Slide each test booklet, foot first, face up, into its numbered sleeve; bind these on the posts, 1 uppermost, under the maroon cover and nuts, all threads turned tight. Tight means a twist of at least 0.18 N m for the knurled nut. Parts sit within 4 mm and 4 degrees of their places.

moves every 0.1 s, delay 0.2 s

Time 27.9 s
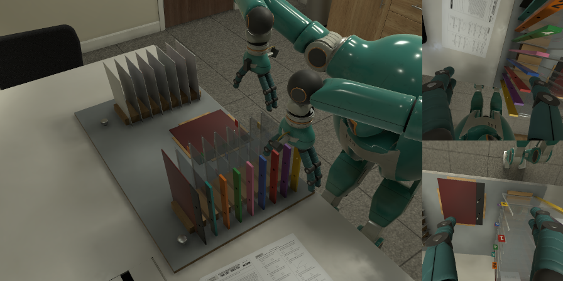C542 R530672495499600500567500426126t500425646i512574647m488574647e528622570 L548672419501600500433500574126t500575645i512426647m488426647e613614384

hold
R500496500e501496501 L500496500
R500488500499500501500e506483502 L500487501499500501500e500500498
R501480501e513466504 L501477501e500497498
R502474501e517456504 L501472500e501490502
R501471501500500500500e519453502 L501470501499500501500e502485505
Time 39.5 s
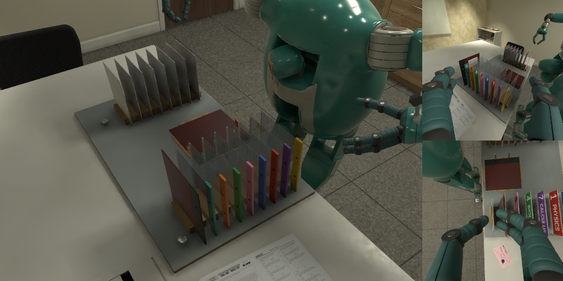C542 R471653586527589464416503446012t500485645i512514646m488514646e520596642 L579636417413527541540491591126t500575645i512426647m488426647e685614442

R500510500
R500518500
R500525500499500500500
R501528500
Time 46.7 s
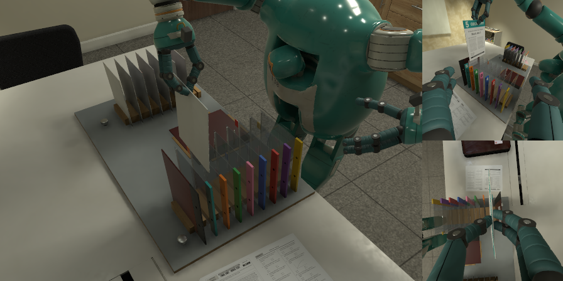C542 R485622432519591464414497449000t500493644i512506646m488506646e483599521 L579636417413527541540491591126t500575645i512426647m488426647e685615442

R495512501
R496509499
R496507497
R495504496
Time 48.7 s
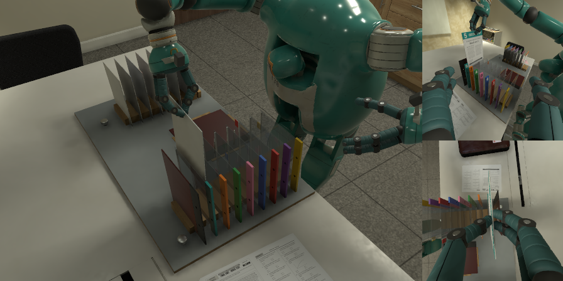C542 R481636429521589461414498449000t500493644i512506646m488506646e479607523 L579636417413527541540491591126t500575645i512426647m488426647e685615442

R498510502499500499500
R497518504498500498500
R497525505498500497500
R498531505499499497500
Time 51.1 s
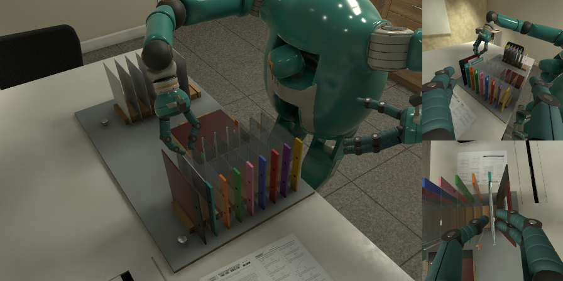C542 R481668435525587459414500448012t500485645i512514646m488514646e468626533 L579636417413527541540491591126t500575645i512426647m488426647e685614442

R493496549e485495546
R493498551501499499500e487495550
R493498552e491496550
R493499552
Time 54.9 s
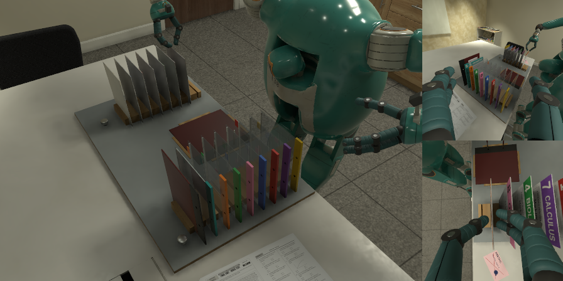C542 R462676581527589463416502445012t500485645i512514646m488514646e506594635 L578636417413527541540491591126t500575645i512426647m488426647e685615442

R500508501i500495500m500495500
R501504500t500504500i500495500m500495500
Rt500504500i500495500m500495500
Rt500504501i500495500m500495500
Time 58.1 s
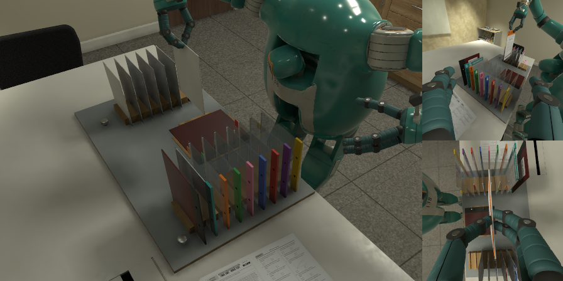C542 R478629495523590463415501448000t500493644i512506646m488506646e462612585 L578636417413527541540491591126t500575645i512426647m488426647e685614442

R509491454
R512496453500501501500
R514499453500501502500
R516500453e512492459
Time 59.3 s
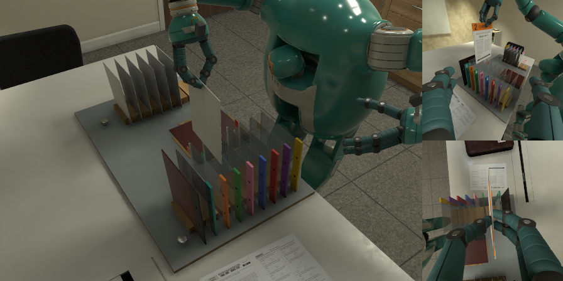C542 R492624440519591462413498452000t500493644i512506646m488506646e475603530 L579636417413527541540491591126t500575645i512426647m488426647e685614442

R500500499
hold
hold
hold
R500503500
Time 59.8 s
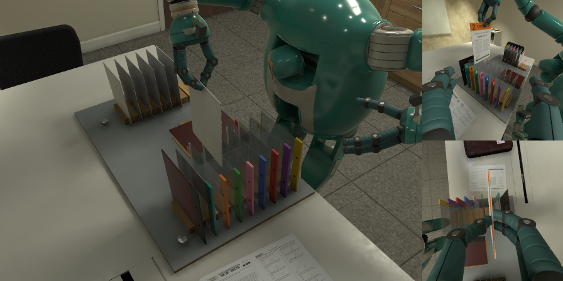C542 R492624438518591462412497452000t500493644i512506646m488506646e476603528 L578636417413527541540491591126t500575645i512426647m488426647e685614442

R500507501499501501500
R499509500
R498509499500500501500
R496507497
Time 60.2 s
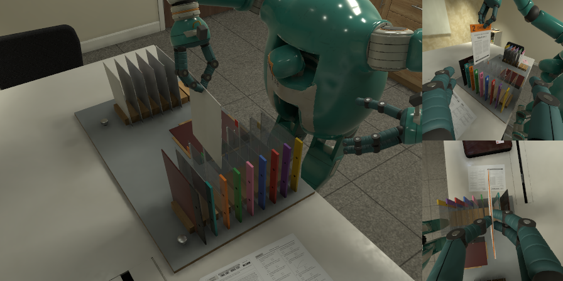C542 R492626439517590461412496452000t500493644i512506646m488506646e475604529 L578636417413527541540491591126t500575645i512426647m488426647e685614442

R495504496
R495502495
R497501495
R500500494
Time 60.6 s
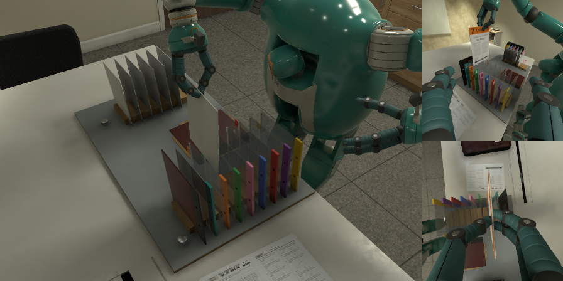C542 R490628437517591461412496452000t500493644i512506646m488506646e475606528 L578636417413527541540491591126t500575645i512426647m488426647e685614442

R503499494
R503501496
R501503498
R500505499500499500500
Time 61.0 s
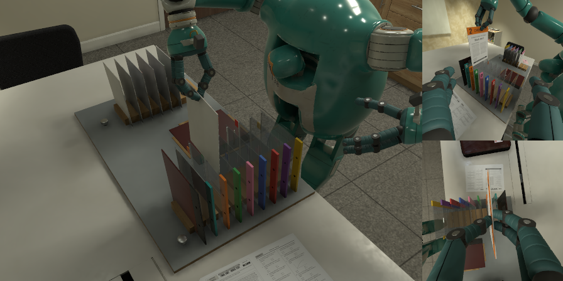C542 R490628435517591461412496452000t500493644i512506646m488506646e477606526 L579636417413527541540491591126t500575645i512426647m488426647e685614442

R500508500
R499514502498498499500
R498518504497498498500e489511511
R499512503e493507508
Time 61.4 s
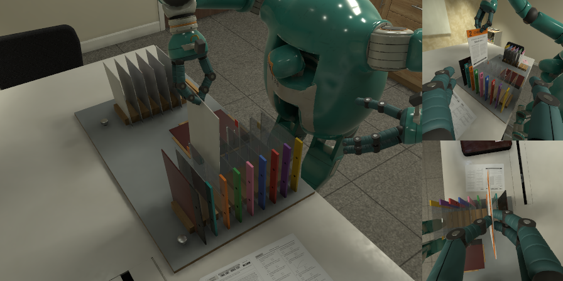C542 R491631434517591461413496451000t500493644i512506646m488506646e476607526 L579636417413527541540491591126t500575645i512426647m488426647e685614442

R500503501
hold
hold
hold
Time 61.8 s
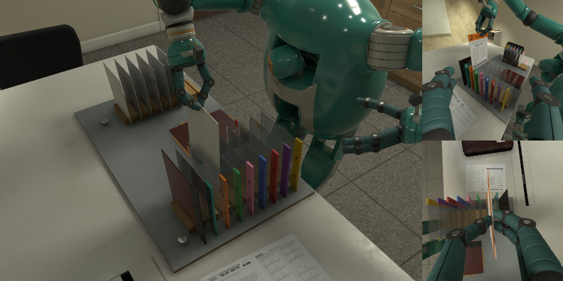C542 R490636435519589460414496450000t500493644i512506646m488506646e473610529 L578636417413527541540491591126t500575645i512426647m488426647e685614442

hold
R499504501500500499500
R498510502
R497518503499499498500
R496525504498499497500t500524485i500479488
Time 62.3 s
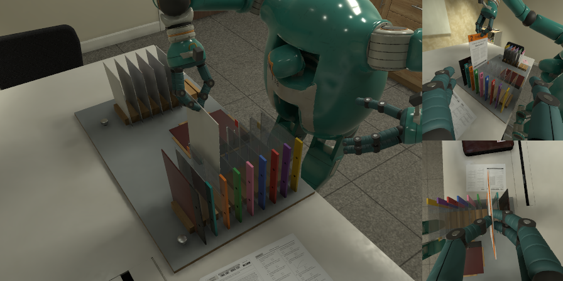C542 R490637436520589460414497450000t500493644i512506646m488506646e473611529 L579636417413527541540491591126t500575645i512426647m488426647e685614442

R497532504498500497500
R500536504499500498500
R503539503
R503540502e495519506
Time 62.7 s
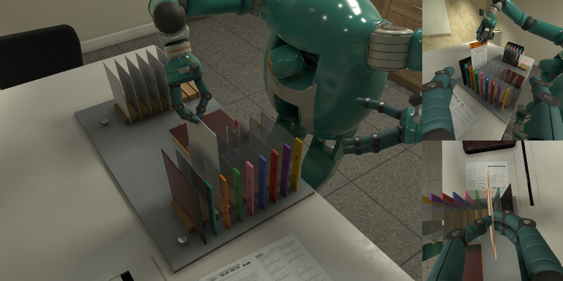C542 R489649437523588458414499449000t500493644i512506646m488506646e470619532 L578636417413527541540491591126t500575645i512426647m488426647e685614442

R503539502e496517506
R503537502t500518490i500484492m500484493
R503528502t500506497i500494498m500495498
R502518501t500499500i500501500m500501500
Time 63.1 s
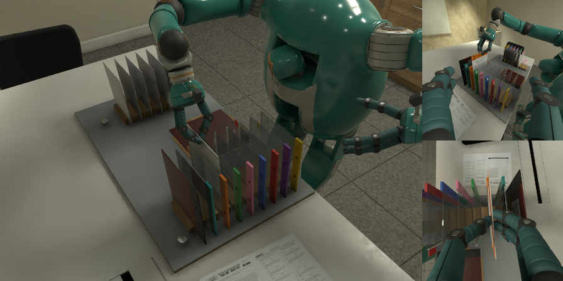C542 R490667438523588458414499449000t500493644i512506646m488506646e467628535 L579636417413527541540491591126t500575645i512426647m488426647e685614442

R501508500t500498500i500502500m500502500
Rt500498500i500503500m500503500
Rt500497500i500504500m500503500
hold
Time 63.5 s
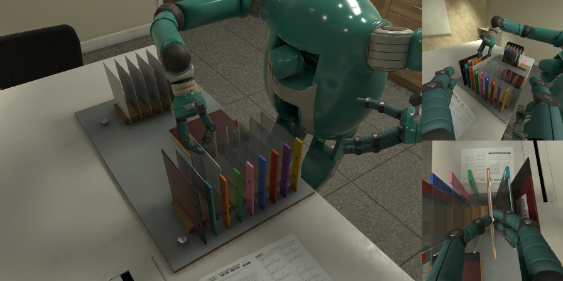C542 R491674438524588458414499449001t500490644i512508646m488508646e467633536 L579636417413527541540491591126t500575645i512426647m488426647e685614442

Ri500504500m500504500
R499499500t500498500i500503500m500504500
R499496500t500498501
R499491501t500498501
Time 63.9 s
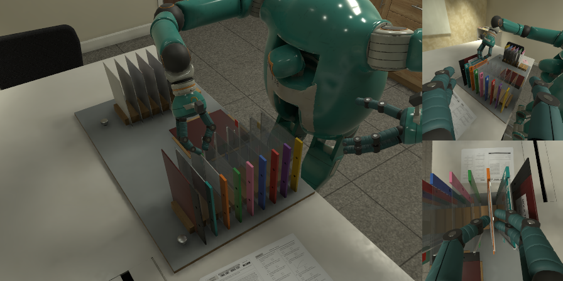C542 R491674438524588458414499449007t500487644i512512646m488511646e467633536 L578636417413527541540491591126t500575645i512426647m488426647e685614442

R498485505i500501500
R496482511
R493484522
R490488533501499500500
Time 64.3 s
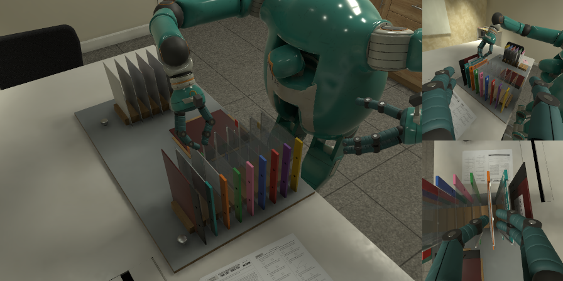C542 R490669440523588458414499449011t500485645i512514646m488514646e466631537 L579636417413527541540491591126t500575645i512426647m488426647e685614442

R487493543
R486496549501499499500e487496547
R486498551
R486498551
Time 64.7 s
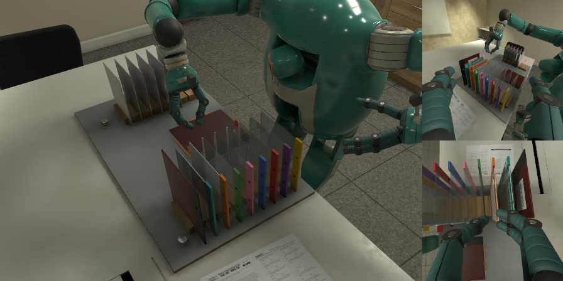C542 R485664456524588459414499449011t500485645i512514646m488514646e462629549 L578636417413527541540491591126t500575645i512426647m488426647e685614442

R486498552
R486499552501499499500
R486501551
R486502551
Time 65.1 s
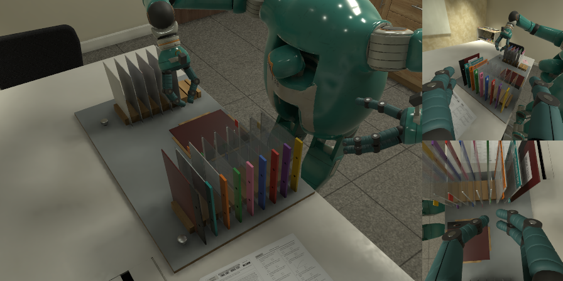C542 R479663479524588459414499448011t500485645i512514646m488514646e459627573 L579636417413527541540491591126t500575645i512426647m488426647e685615442

R486502551
R486502551502499499500e517484548
R486502551
R486503551
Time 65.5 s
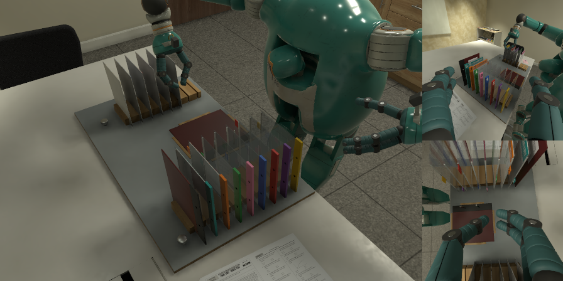C542 R473664502525588460415500448011t500485645i512514646m488514646e463625596 L578636417413527541540491591126t500575645i512426647m488426647e685615442

R486504551
R485504551
R486504551501499500500
R486505551
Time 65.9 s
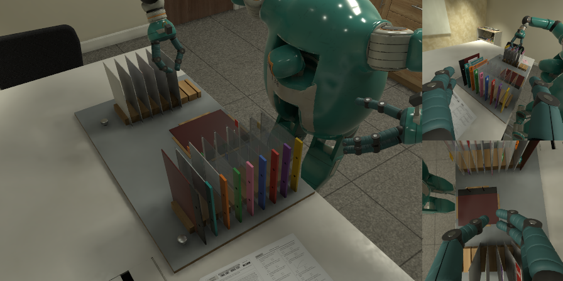C542 R466665525526588461415501447011t500485645i512514646m488514646e474615616 L578636417413527541540491591126t500575645i512426647m488426647e685614442

R486506550
R485506550501499499500
R485506551
R486506550
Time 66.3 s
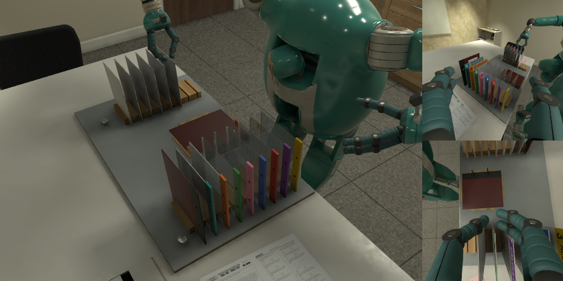C542 R460668547526589462416502446011t500485645i512514646m488514646e488602627 L579636417413527541540491591126t500575645i512426647m488426647e685614442

R488506546
R489505539e510496505
R492503528
R495502516501499500500
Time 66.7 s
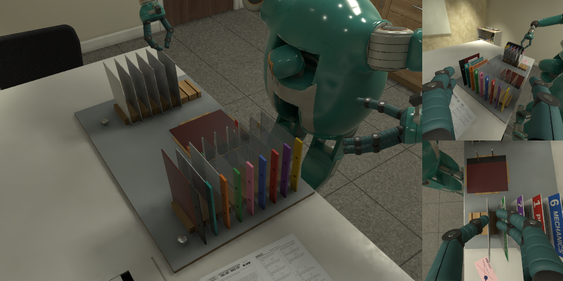C542 R454670569527589462416503446011t500485645i512514646m488514646e496595630 L579636417413527541540491591126t500575645i512426647m488426647e685614442

R498501508
R500501503
hold
hold
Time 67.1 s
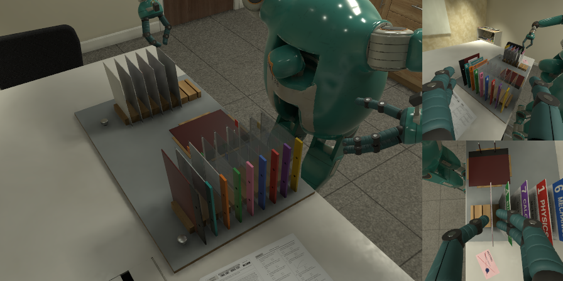C542 R452671575527589463417503445011t500485645i512514646m488514646e498595631 L578636417413527541540491591126t500575645i512426647m488426647e685615442

hold
R500503500
R500507500
R501512500
R501516501
R501518501
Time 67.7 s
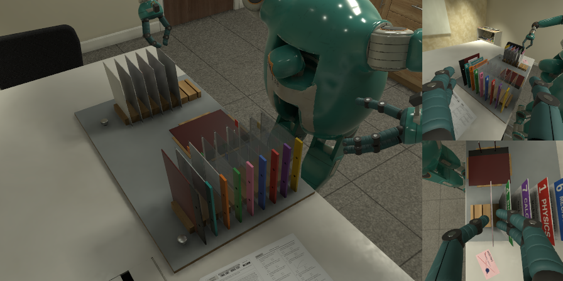C542 R453672575528589463417503445011t500485645i512514646m488514646e498595631 L579636417413527541540491591126t500575645i512426647m488426647e685615442

R501517501t500504500i500496500m500497500
R501513501t500505500i500495500m500496500
R501508501t500505500
R501504501t500505500i500495500m500496500
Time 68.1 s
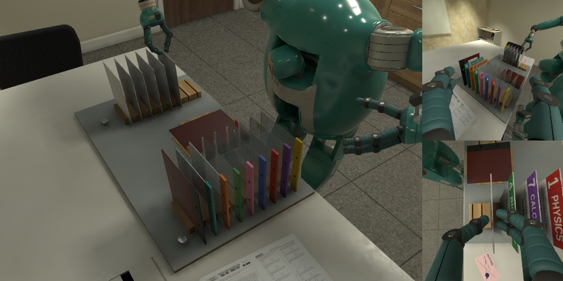C542 R453680576528589463417503445010t500486645i512513646m488513646e496597631 L578636417413527541540491591126t500575645i512426647m488426647e685615442

Rt500505500i500495500m500496500
Rt500502500i500498500m500496500
Rt500499499i500500499m500495500
Rt500511495i500491496m500493497
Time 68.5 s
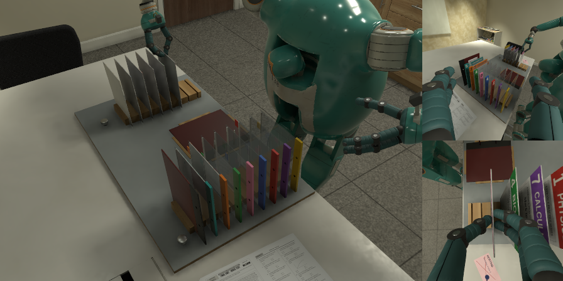C542 R453682576528589463417503445000t500492646i512509647m488509646e495597631 L579636417413527541540491591126t500575645i512426647m488426647e685615442

R499497499t500522488i500483492m500486493
R499492499t500529482i500478489m500480489
R499485499m500480489
R501480497
R504476490
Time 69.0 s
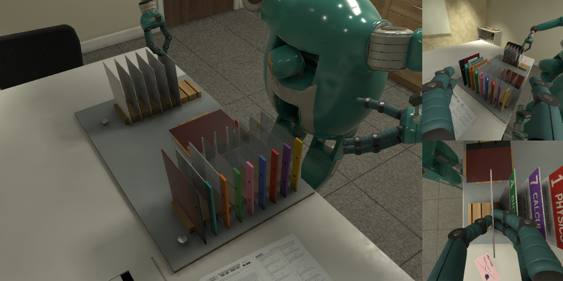C542 R453680576527589463417503445000t500493645i512507646m488507646e496597631 L578636417413527541540491591126t500575645i512426647m488426647e685615442

R509476482t500526483
R516479472
R521483465
R524485462
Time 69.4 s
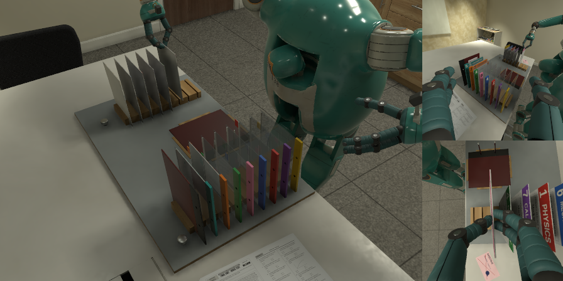C542 R455671571527589463417503445000t500494645i512507646m488507646e498594631 L578636417413527541540491591126t500575645i512426647m488426647e685615442

R525485460
R525485459
R523483459
R520480459499501500500
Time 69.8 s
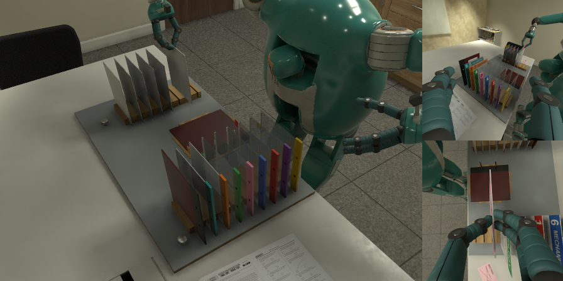C542 R465663555527589463416503445000t500494645i512507646m488507646e498594630 L579636417413527541540491591126t500575645i512426647m488426647e685615442

R517477460500501501500
R515474460500501501500
R513472459t500526484m500479488
R511471460500501501500
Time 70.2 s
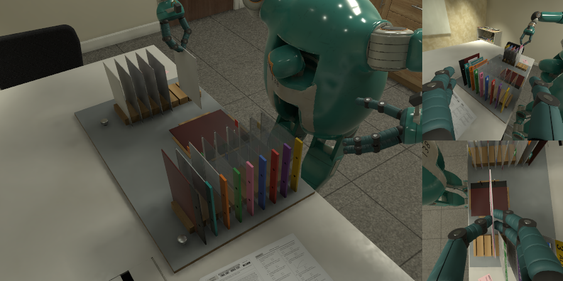C542 R474655537526589463416502446000t500494645i512507646m488507646e488601627 L579636417413527541540491591126t500575645i512426647m488426647e685614442

R511471460500501501500e463522455
R512471459500502501500
R513472459
R512472460500501501500
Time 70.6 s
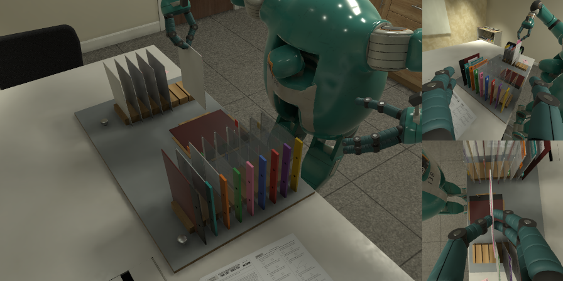C542 R480642519524590463415501447000t500494645i512507646m488506646e471614611 L578636417413527541540491591126t500575645i512426647m488426647e685614442

R512472460
R514476459499501501500
R516482458
R518488457500501501500
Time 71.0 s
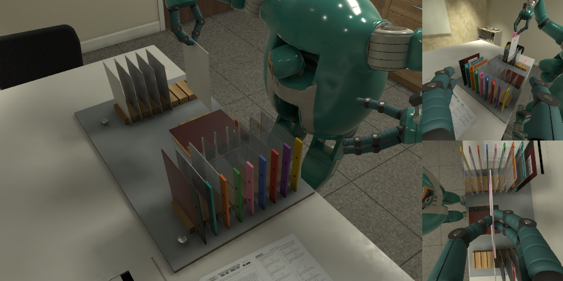C542 R485629501522590463414500448000t500494645i512507646m488506646e462614587 L578636417413527541540491591126t500575645i512426647m488426647e685614442

R521494456500502501500
R523497456
R523499456499501501500
R523501455499501501500
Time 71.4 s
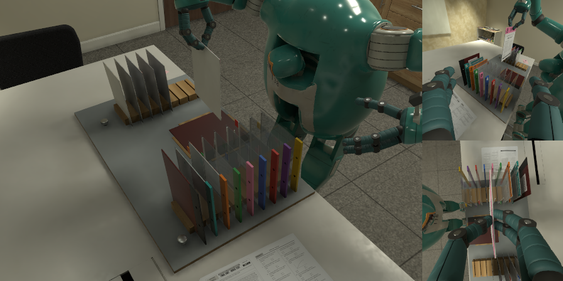C542 R493624482521591463414499450000t500494645i512507646m488506646e461610564 L578636417413527541540491591126t500575645i512426647m488426647e685614442

R523501456499501501500e514491460
R520500461499501501500
R517500467
R512500477
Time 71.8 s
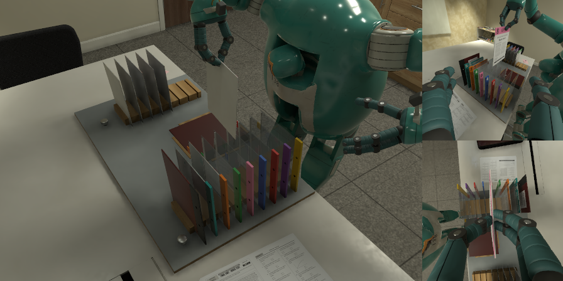C542 R504624462519591462413498451000t500494645i512507646m488506646e467606544 L578636417413527541540491591126t500575645i512426647m488426647e685614442

R507500486
R503500494
R501500498
hold
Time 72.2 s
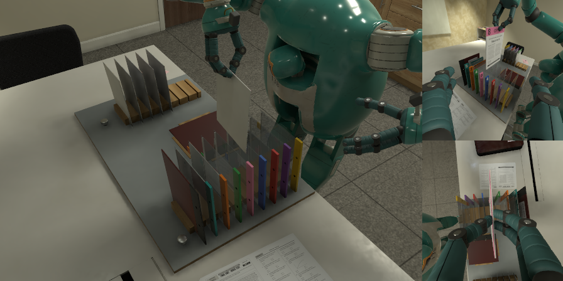C542 R509624451518591462413497452000t500494645i512507646m488506646e472605534 L579636417413527541540491591126t500575645i512426647m488426647e685615442

hold
R500500500
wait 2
R501503500
R501505499499500500500
R500508499
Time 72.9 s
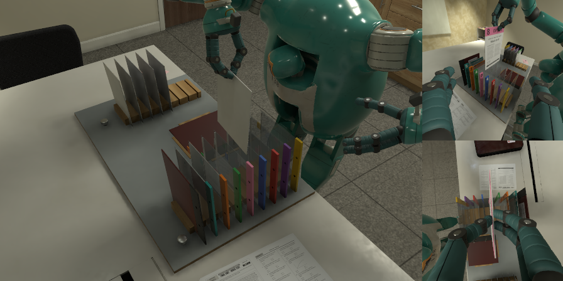C542 R510624450518591462413497452000t500494645i512507646m488506646e472605534 L578636417413527541540491591126t500575645i512426647m488426647e685615442

R498508499
R496506497
R494503496
R495502495
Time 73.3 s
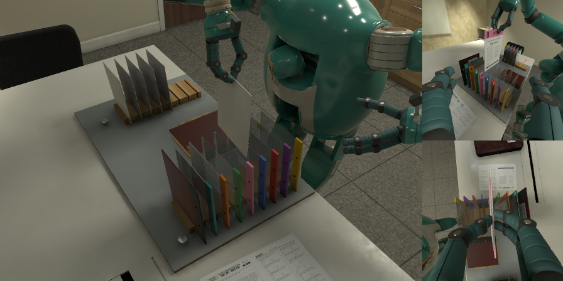C542 R509627450518590461413497452000t500494645i512507646m488506646e471607534 L578636417413527541540491591126t500575645i512426647m488426647e685615442

R497501494m500478487
R500500494
R503500494
R503501496
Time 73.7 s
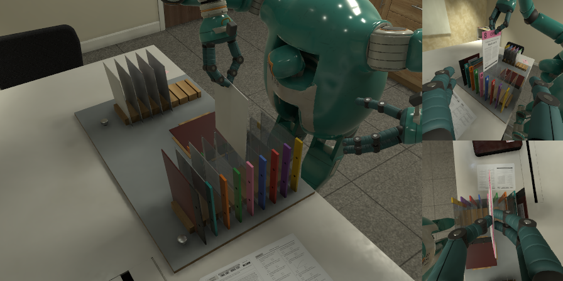C542 R507628447518590461413497452000t500494645i512507646m488506646e472607533 L578636417413527541540491591126t500575645i512426647m488426647e685615442

R502503498
R500505499500499500500
R499508500499498500500
R499514502498498499500
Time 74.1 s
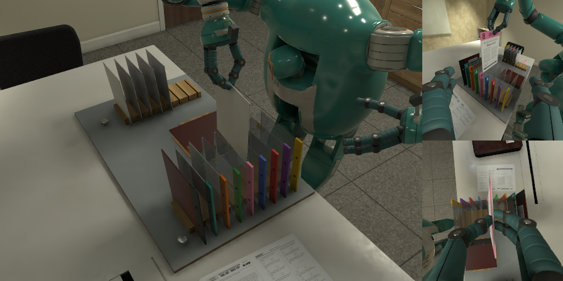C542 R508629446518590461413497452000t500494645i512507646m488506646e472608531 L579636417413527541540491591126t500575645i512426647m488426647e685615442

R499517504498499499500
R499511503498499499500
R500504502
hold
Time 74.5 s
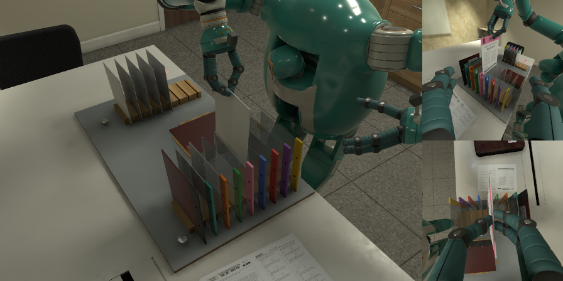C542 R508634446520589460414496449000t500494645i512507646m488506646e470612533 L578636417413527541540491591126t500575645i512426647m488426647e685615442

hold
R499504500500500499500
R498510501
R497518503499500498500
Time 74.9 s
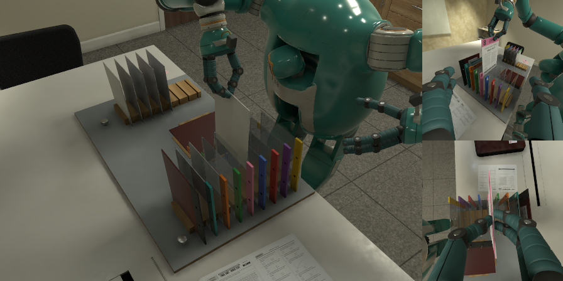C542 R508635447521589459414496449000t500494645i512507646m488506646e469613534 L579636417413527541540491591126t500575645i512426647m488426647e685615442

R496525505499500497500
R498532505499499497500e492519512
R500536504499499498500
R502539503t500525485
